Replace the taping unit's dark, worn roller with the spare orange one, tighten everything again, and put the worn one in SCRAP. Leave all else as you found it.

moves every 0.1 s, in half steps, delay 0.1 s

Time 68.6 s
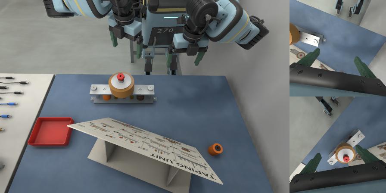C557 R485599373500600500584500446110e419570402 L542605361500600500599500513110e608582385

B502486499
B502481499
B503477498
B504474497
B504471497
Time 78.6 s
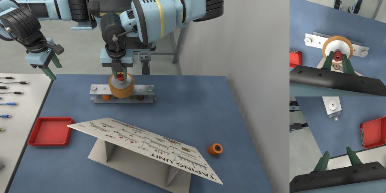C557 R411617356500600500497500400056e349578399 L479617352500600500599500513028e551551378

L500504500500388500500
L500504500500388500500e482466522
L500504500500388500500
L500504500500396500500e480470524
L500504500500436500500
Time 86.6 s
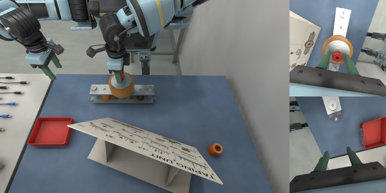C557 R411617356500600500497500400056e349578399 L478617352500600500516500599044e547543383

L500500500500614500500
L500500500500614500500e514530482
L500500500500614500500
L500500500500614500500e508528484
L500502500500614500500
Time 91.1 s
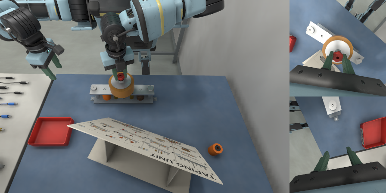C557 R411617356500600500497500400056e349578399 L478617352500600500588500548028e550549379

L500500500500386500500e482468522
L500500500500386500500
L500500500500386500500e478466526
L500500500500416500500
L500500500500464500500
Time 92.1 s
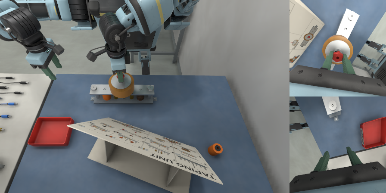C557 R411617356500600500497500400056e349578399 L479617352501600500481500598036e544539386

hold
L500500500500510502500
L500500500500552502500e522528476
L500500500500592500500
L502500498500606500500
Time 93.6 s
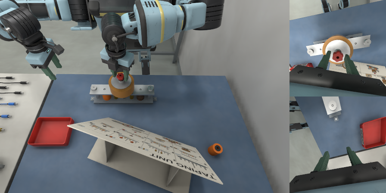C557 R411617356500600500497500400056e349578399 L478617352500600500588500453044e553559374

L500500500500608500500e502520492
L500500500500610500500
L500500500500608500500
L500502500500606500500e502512496
L500500500500606500500e500500500
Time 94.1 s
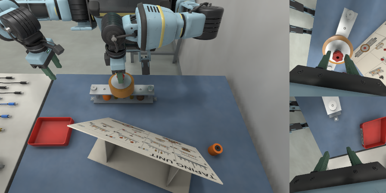C557 R411617356500600500497500400056e349578399 L478617352500600500504500400044e554566371

L500500500498606500500
L500500500498600500460
L500500500500562500460
L500500500500522500466
hold
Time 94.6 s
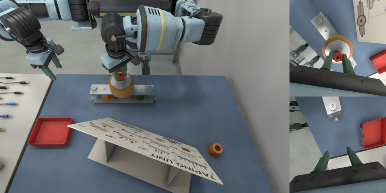C557 R411617356500600500497500400056e349578399 L478617352500600500426500433029e554569370

L500500500500492500500
L500500500500452500500e496484504
L500500500500410500500
L500500500500394500500e498476508
L500500500500392500500
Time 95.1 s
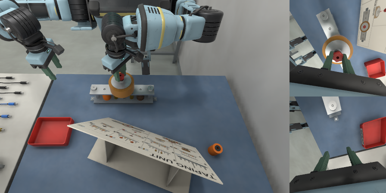C557 R411617356500600500497500400056e349578399 L479617352500600500452500412028e554567371

L500500500500392500500
L500500500500390500500e494476508
L500500500500390500500
L500500500500390500500e494474510
L500500500500390500500
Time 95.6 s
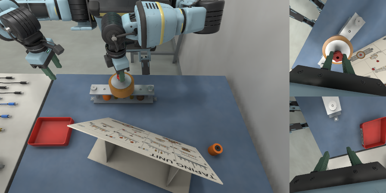C557 R411617356500600500497500400056e349578399 L479617352500600500552500414028e553561373

L500500500500392500500e494470514
L500500500500392500500
L500500500500390500500
L500500500500390500500e490470516
L500500500500390500500
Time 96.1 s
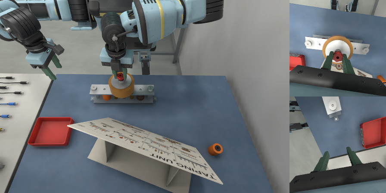C557 R411617356500600500497500400056e349578399 L479617352500600500600500502028e552553376

L500500500500392500500e488470518
L500500500500392500500
L500500500500390500500e484468520
L500500500500390500500
L500500500500392500500e480468524
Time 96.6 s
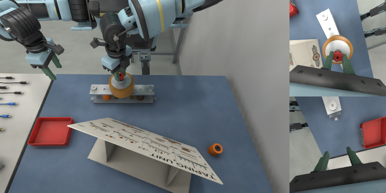C557 R411617356500600500497500400056e349578399 L479617352500600500548500588028e548545382

L500500500500400500500
L500496500500438500500
L500492500500478500500
Le504504498
hold
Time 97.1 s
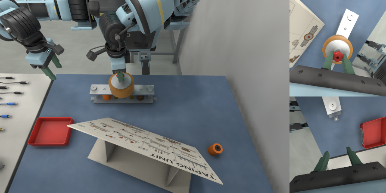C557 R411617356500600500497500400056e349578399 L479616352500600500480500598028e544539386

hold
hold
L500490500
L502480498500506500500
L516472490500528500500
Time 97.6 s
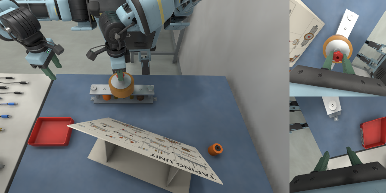C557 R411617356500600500497500400056e349578399 L479615352500600500480500598028e545540386

L534474482500556500500e548526480
L548494474500580500500
L558518466500594500500
L560532466500600500500e558550476
L560538466500604500500e556548482
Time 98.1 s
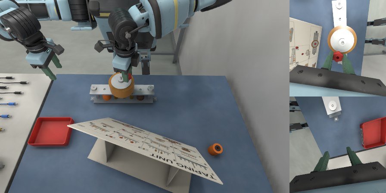C557 R411617356500600500497500400056e349578399 L488612346500600500538500593028e557547381

L560538466500604500500e550546486
L560538466500602500500e546546488
L560538466500602500500e544548490
L560538466500602500500e542546494
L558538468498600500500e538544496
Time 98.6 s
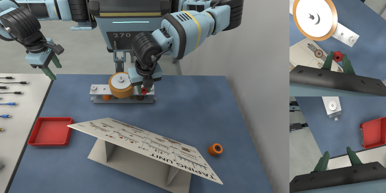C557 R411617356500600500497500400056e349578399 L505623336500600500598500520028e571561377

L556536468498600500500e534540498
L558536468500600498500e534550498
L558536468500598498500e536572496
Re500500500 L556536468500596500500e532570498
L556534468498594500500e526544504
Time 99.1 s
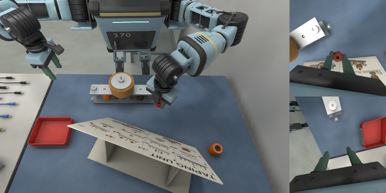C557 R411617356500600500497500400056e349578399 L521633327500600501573500431028e581576376

L554534470498594500500e520526506
L552536470500594500500
L554538468500592500500
L554544470500592500500
L550550472498586500500e510526502
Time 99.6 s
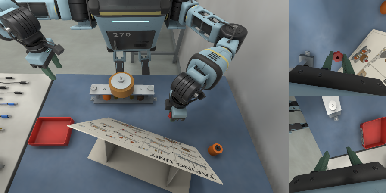C557 R411617356500600500497500400056e349578399 L536643319500600501492501400028e587586377

L540558478498568500500e506528500
L526556486498546500500e502530498
L512542492500524500500e500516502
L504526498e498510500
L498516500
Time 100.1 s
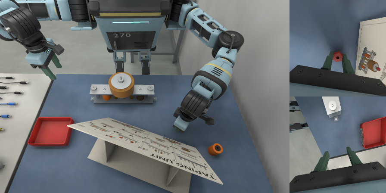C557 R411617356500600500497500400056e349578399 L546657313500600500441500419028e588593377

L498510500
hold
L500504500500500500522
hold
L500502500
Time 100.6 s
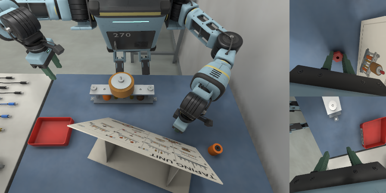C557 R411617356500600500497500400056e349578399 L545659313500600500441500419031e588594377

hold
hold
hold
hold
hold
R524506496500496500496 L500482500
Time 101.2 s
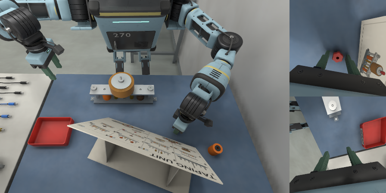C557 R411617356500600500497500400056e349578399 L545659313500600500441500419050e588594377

R552514494500492500500 L496464502500504500503
R582524490500486500500 L478456514500526500500
R604530486500482500500 L456454530500552500500
R610534484500482500500e574480420 L436450540500576500500e494470498
R602534486498484500500 L426450550500590500500e490470496
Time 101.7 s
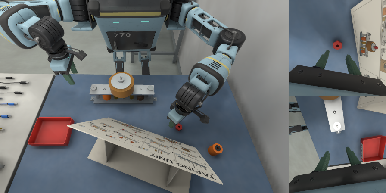C557 R431622353500600501508501400052e359575386 L539649318500600500421500439053e588590377

R574532492498488500500 L424452560500598500500e486474494
R546528494500492498500 L430450566500598500500e488476496
R522518496500496498500 L436452574502598500500e494476500
R506510500 L446454580502598500500e496482500
L454454582500596502500e498480502
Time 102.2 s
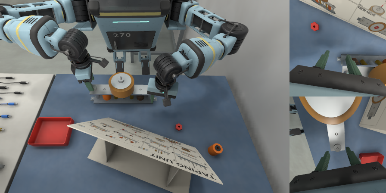C557 R446630351500600500517500401052e372574373 L520635336501600500404501528053e586583377

L460462580502588500500e498480502
L472480560502568500500
L482500538502544500500
L492504518502520502500
L498504506
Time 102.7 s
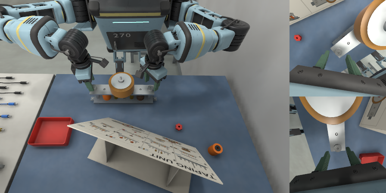C557 R446630351500600500517500401052e372574373 L511629352500600500440500580053e585579377

L500502500500500500500
hold
hold
hold
R502510500500474500490 L500504498500472500489
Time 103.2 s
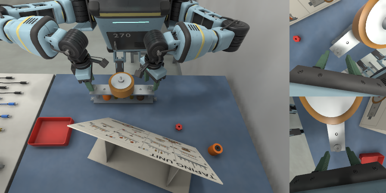C557 R446630351500600500517500401052e372574373 L511630353500600500440500580053e585580377

R504522500500452500500 L500510498500446500500
R502534500500464500500 L502520500500430500500e502496502
R502536500500486500500 L502526500500426500500
R500524500 L500530500500452500500
R500508500500500500460 L500534500500484500460
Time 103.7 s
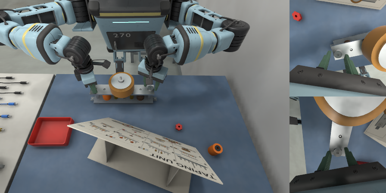C557 R446637351500600500540500408042e372578372 L512634352500600500408500539042e585580377

R500500500500500500460 L500522500500498500460
R500500500500500500473 L500508500500502500472
hold
R500500500500494500500 L502506500500494500500
R500500500500454500500 L502506500500456500500
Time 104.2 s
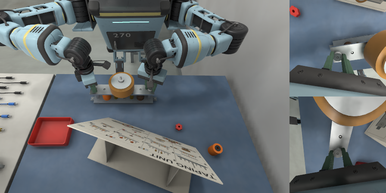C557 R446637351500600500541500409025e372578372 L511638352500600500407500536025e585582376

R500500500500412500500e498504500 L502506500500418500500e498494500
R500500500500394500500 L502506500500402500500
R500500500502390500500 L502506500500398500500
R500500500502390500500e500506500 L500506500500398500500e502492502
R500500500502390500500 L500504500500398500500
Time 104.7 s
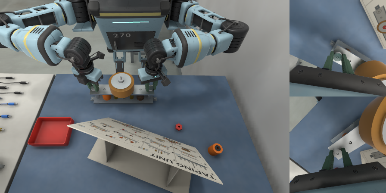C557 R446637351500600500596500472025e372580372 L512638352500600500409500458025e585581377

R500500500502390500500 L500506500500396500500e496490500
R500500500502392500500 L500506500500396500500
R500500500502392500500e500504498 L500506500500398500500e498488500
R500500500502390500500 L500506498500398500500
R500500500502390502500 L498506498500398500500
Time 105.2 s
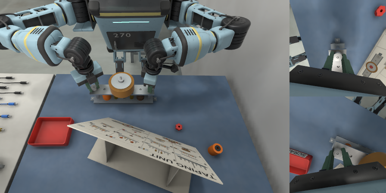C557 R446637351501600500573500569025e372582372 L512637353500600500485500401025e585577377

R498500500502390502500e502504498 L498506498500396500500e500490502
R498500500502390500500 L498506498500396500500
R498500500502392500500 L498506498500398500500
R498500500502392500500e500502500 L500504496500398500500e498488502
R498500500502390500500 L500504496500398500500
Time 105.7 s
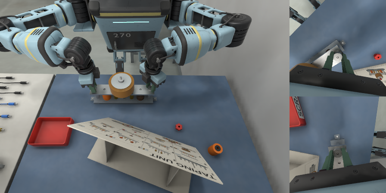C557 R446637351500600500477500597025e372584371 L512637353500600500573500432025e585575377

R498500498502390500500 L500504496500398500500e496486502
R498500498502390502500 L500506496500396500500
R498500498502390502500e502502498 L500504496500396500500
R500500498502392502500 L500504496500398500500
R500500498500392500500 L500504496500398500500e496486502
